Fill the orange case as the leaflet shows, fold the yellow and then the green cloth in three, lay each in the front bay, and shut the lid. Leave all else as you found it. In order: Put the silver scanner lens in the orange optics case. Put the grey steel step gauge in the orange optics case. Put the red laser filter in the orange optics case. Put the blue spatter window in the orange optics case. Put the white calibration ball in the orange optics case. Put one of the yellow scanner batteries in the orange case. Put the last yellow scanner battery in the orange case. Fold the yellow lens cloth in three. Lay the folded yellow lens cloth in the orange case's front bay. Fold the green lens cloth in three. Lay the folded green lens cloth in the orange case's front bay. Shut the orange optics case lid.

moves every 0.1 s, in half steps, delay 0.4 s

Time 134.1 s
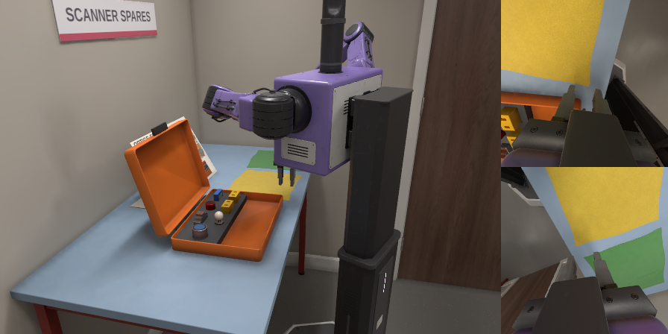C520 R549622637499600500410500545035e606507624 L534640580500600500594500466035e476547532

R502544501
hold
hold
hold
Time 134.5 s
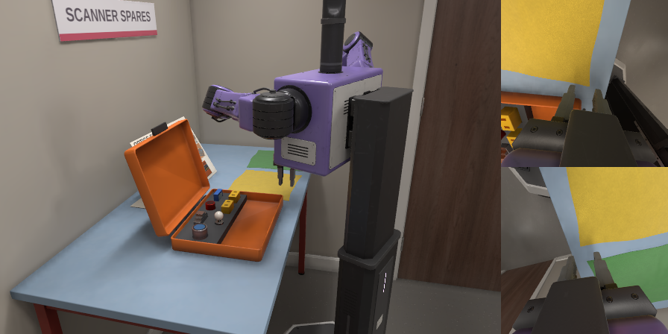C520 R555636638500600499406501533035e608515628 L534640580500600500594500466035e476548532

hold
R500520496 L501520498
R498540493500502500500 L504540495
R499558491 L507558494500502500500
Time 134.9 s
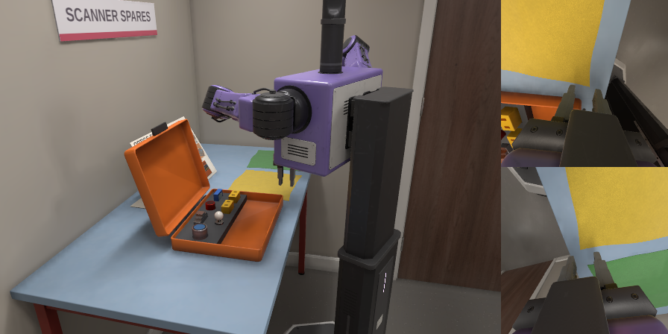C520 R555640638500600500406500534035e605519630 L534640580500600500594500466035e476548532

R498564493 L506564496e516542504
R500560494 L503562497e513544501
R500552496 L501552496e506546496
R499532497 L501534498e502534494
R501516498
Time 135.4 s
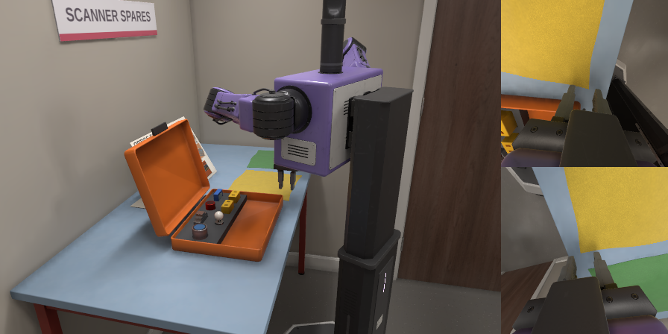C520 R555644638500600500406500534035e602521632 L534644579500600500594500466035e478550532

hold
hold
R500500500
hold
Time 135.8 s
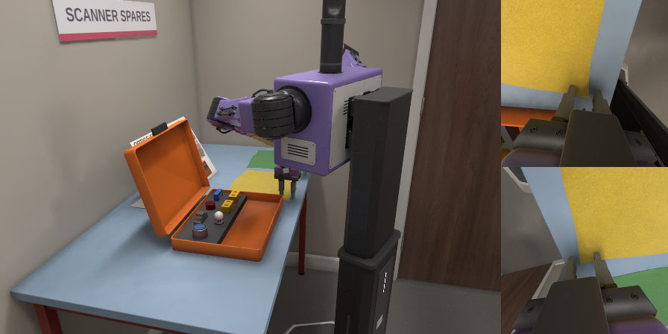C520 R555654637501600500406501534035e596527634 L535654579500600499594500465035e479557532

R498502499 L498500499
R497502501 L498502499
R496504500 L496504500
R495504502 L495506502
R493506502500500500493 L493506502500500500493
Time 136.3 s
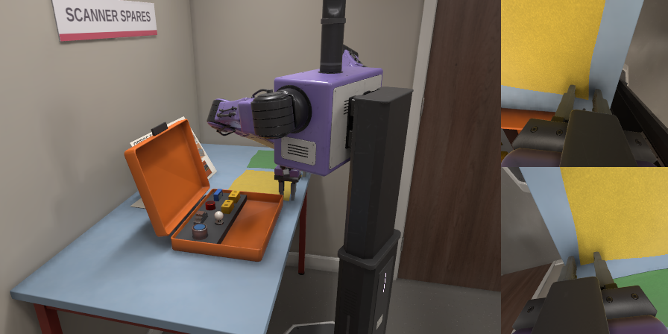C520 R555655637500600500406500534035e596527634 L535655579500600500594500465035e479558532

R492504503 L490506503
R492504503500500500490 L490506503500500500492
R492504503 L490504503
R492504503500500500492 L490506503500500500493
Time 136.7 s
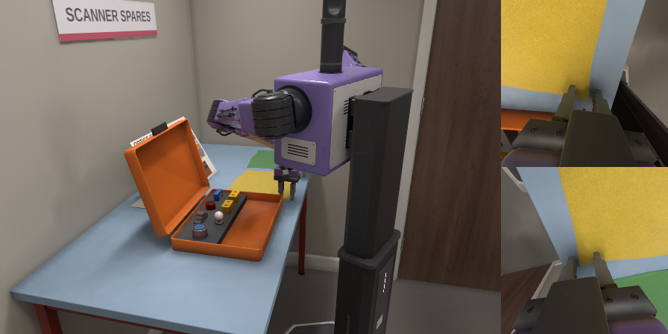C520 R554655637500600500406500534035e595527634 L534655579500600500594500465035e479558532

R492504505 L488506504
R492504505500500500496 L488506504500500500495
R492504505 L488504504
R492504503500500500497 L490506505498500499497
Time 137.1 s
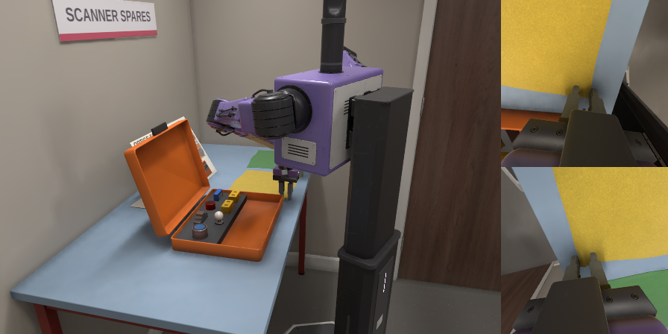C520 R553655637500600500406500534022e595528634 L533655579500600500594500465022e479558532

R492506503 L490506503
R495506502498500499495 L493504502500500500495
hold
R499504502 L495506502
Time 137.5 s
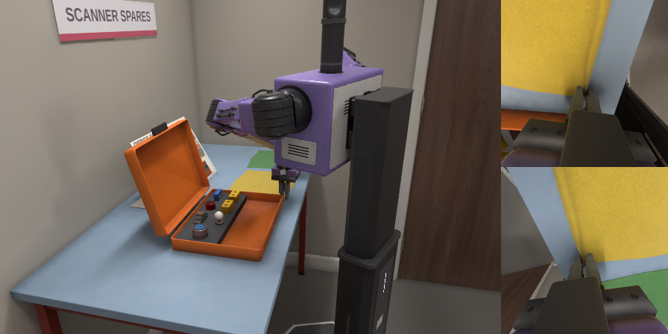C520 R551655638500600500406499534005e594528634 L532655580500600500594500465004e478558532

hold
hold
L497506501
hold
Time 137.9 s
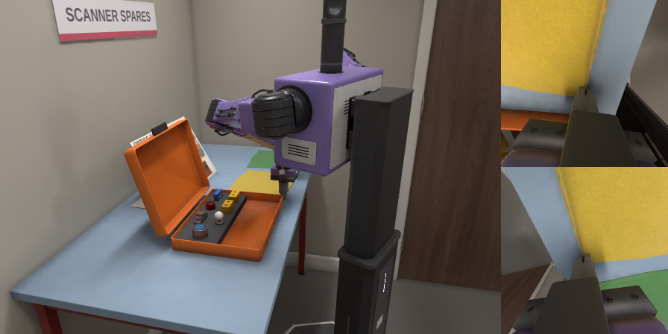C520 R551655638500600500406500534002e593528634 L531655580500600500594500465002e478558531

hold
R489486507 L487488506
R477468510 L475468510
R459450517 L459450517
R451442518 L448442519e465466485
R438446522 L436448521e466474483
R432458526 L432458526e465482478
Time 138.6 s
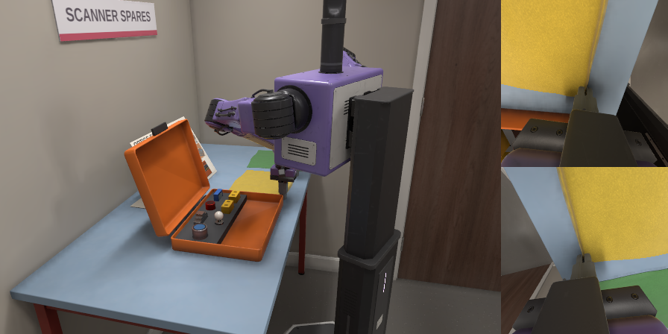C520 R551655638500600499406500534002e593528634 L531655580500600500594500465002e477558531

R427480528 L427480528e474496484
R427502528 L429504529e482508487
R432522526 L431524525e487522489
R438534523 L438534522e493528491
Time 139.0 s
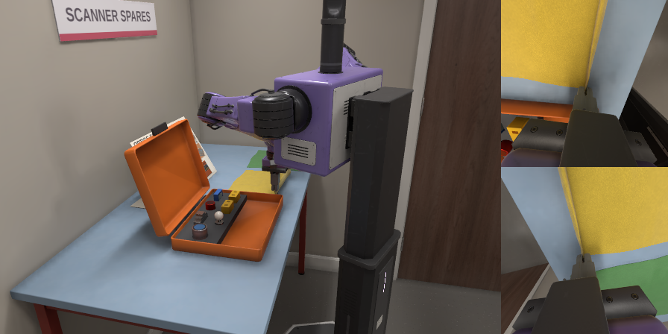C520 R543647641500600500406500535002e592524633 L523647583500600500594500465002e472552529

R448540519 L446538518e497530492
R456538515 L456540515e500530494
R465536514502500501500 L465538512
R470532512502500501510 L470534510500500500510
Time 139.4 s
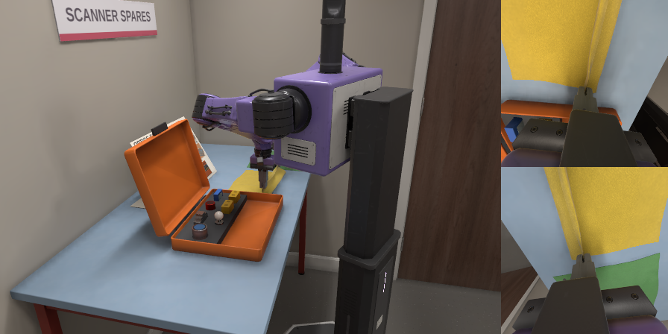C520 R530646646501600499406501534002e584527633 L510646588500600500594500465002e469553526

R475524510502500501509 L475522510500500500509
R477512509502500501517 L477512509500500500520
R480504507 L477504509
R477500509 L478500507
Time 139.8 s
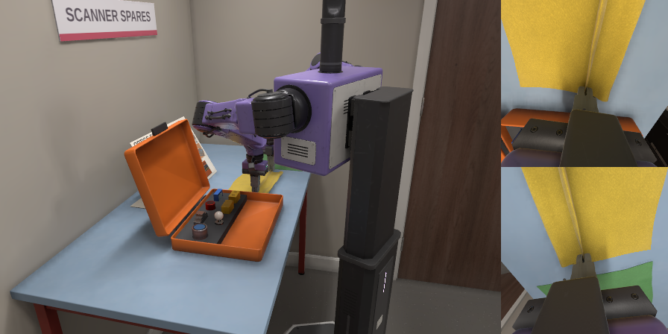C520 R523652648500600499406501534002e576533633 L503653591500600500594500465002e468558525

R475498510 L475498510
R473496509 L472496511
R475486510 L474486512
R472476511500500500503 L475476510500500500503
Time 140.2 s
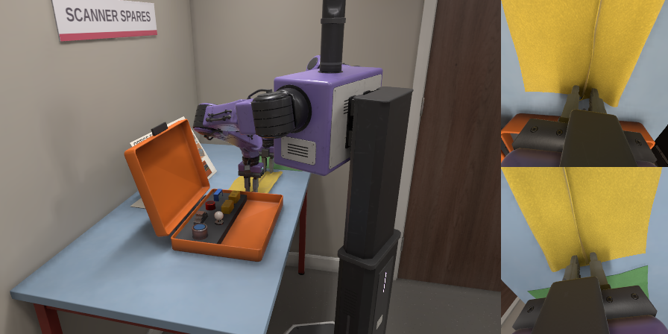C520 R520655650500600500406500534022e572537633 L500655592500600500594500465022e469560525

R462472516 L463474514e489494494
R448476523500500500506 L443478521500500500506e490502492
R425480534 L418482531e496508494
R410480541500500500503 L400482537500498500503e502510501
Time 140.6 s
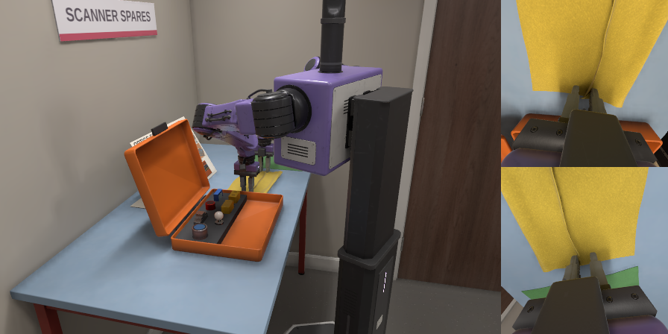C520 R515653651500600500406500534022e570538632 L495654594500600500594500465025e468560524

R413482538 L406484535e506510502
R432486528 L425486527500500500500
R458492516 L455492517
L480494507500500500500
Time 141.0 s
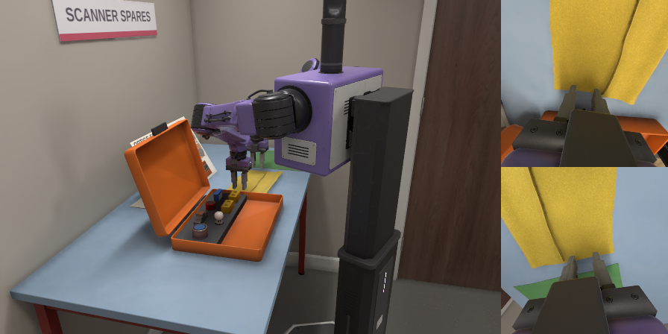C520 R506649655500600500406500534034e566539631 L485650597500600500594500465034e467559523

L492498503
R499498502
hold
hold
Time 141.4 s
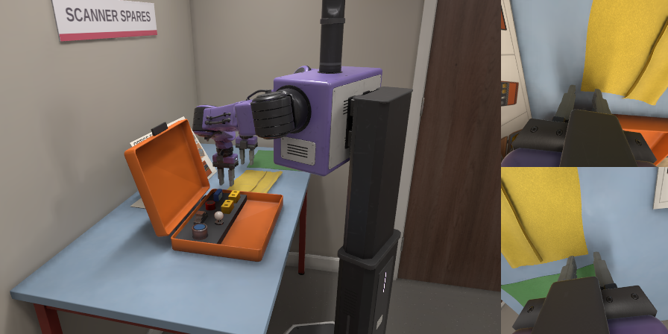C520 R495647660501600500406501534034e557546627 L474648601501600500594499465034e468560524

hold
R501516496 L505514498
R503532493 L510530497
R504542491 L510540497501502503500
R503542493 L507538498
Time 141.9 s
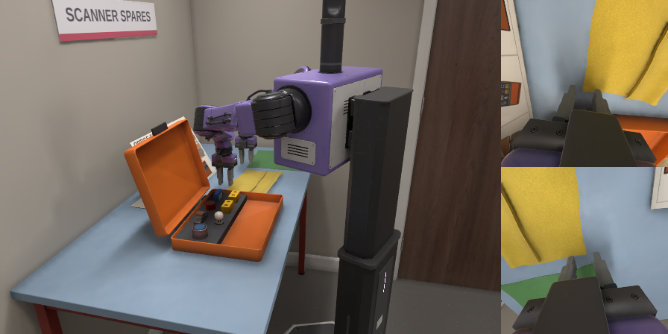C520 R495647660500600500406500534034e557546626 L473648602500600500594499466034e468561524

R501528496 L505528498
R501516498 L503514499500500500500
hold
hold
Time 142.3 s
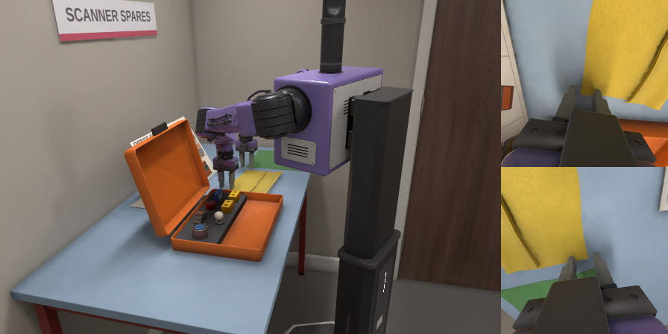C520 R495652659500600500406500534034e556549626 L474652601500600500594500465034e470562525

hold
hold
R501502498 L501502498
R503504499 L503504499
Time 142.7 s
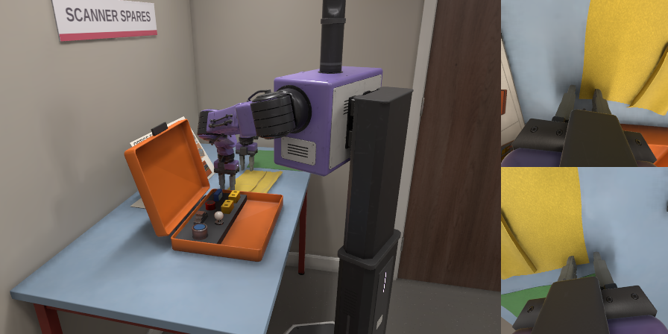C520 R495655659500600500406500534034e555551625 L474655601500600500594500465034e471564525

R505506498 L503506497
R508508497500500500494 L505506498500500500494
R508506497 L508506497
R508506497500500500494 L510506497500500500488
R508506497 L510506497
R507506498500500500492 L508506497500500500493
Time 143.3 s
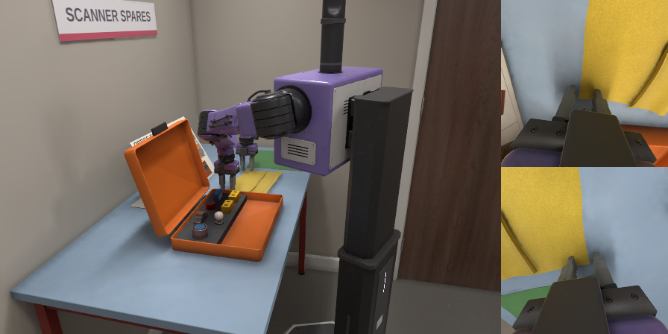C520 R495655658500600500406500534034e555552625 L475655601500600500594500465034e471564525

R510506497 L508506497
R510506497500500500496 L508506497500500500495
R510506497 L508506497
R508506497500500500497 L507506498500500500497
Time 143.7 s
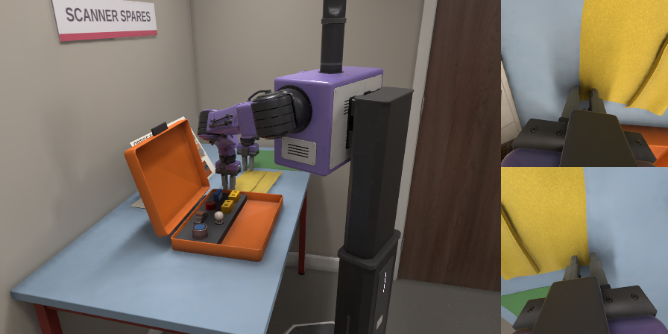C520 R497655658500600500406500534014e556551626 L476655600500600500594500465015e471564525

R507506498 L507506498
R507508498500500500495 L505506498500500500495
hold
R504506500
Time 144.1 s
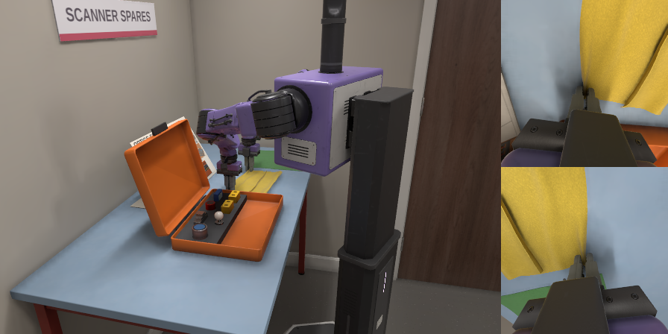C520 R498655657500600501406500534004e557550626 L478655600500600500594500465004e470564525

L500506500
hold
hold
R512488496 L510486495
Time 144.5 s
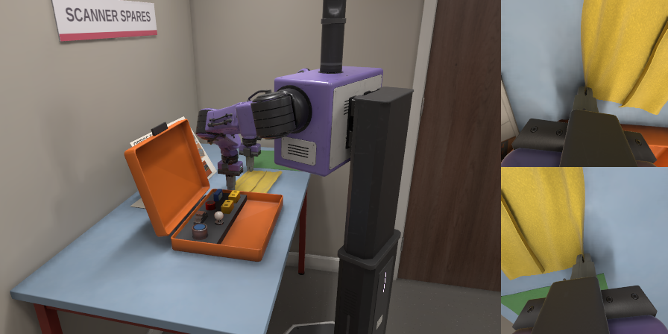C520 R499655657500600501406500534002e557549627 L478655600500600500594500465002e470563525

R524468492 L523468491
R539448487 L537448486
R550438481 L553438479
R562442472 L564442473e481456495
R569454471 L571456471e487464495
R573478470 L573478472e499478504
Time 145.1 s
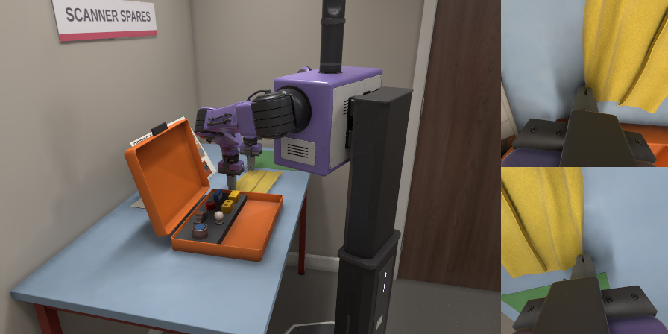C520 R500655657500600501406500534002e559546628 L479654599500600500594500465002e469562524

R573500470 L573500472e506490507
R571522471 L570520473
R566534474 L568534474
R556538476 L558538477
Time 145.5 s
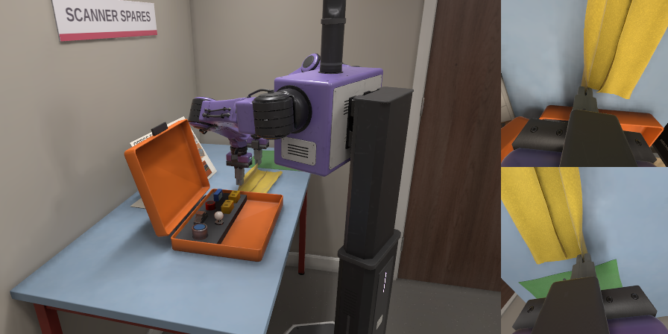C520 R510645653500600501406499534002e568534631 L489644596499600501594501465002e465554523

R548538482 L546540481
R538536484e515514506 L538536484
R533532487500500500510 L533534487500500500510
R528522489500500500509 L528522489500500500509
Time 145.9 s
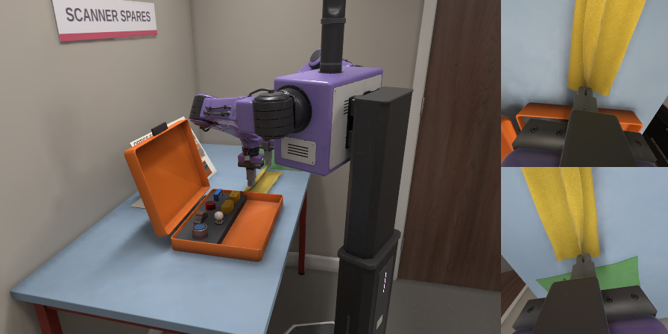C520 R521646649500600501406500534002e575529632 L501646592500600500594500465002e467553525

R523512490500500500511 L525512490500500500510
R521504491 L523504491e503506499
R521500489 L523500490
R526498488 L526498488
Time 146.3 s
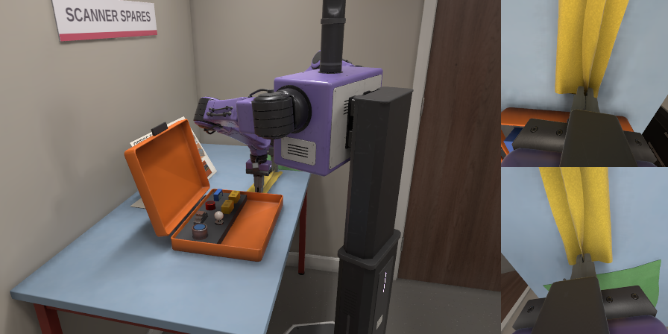C520 R528652646500600501406500534010e578531633 L508652589500600500594500465012e470556527

R528496489 L528496489
R528486489 L525486490
R523476491500504500503 L523476491500498500500
R512476496500514500500 L510476495500486500500
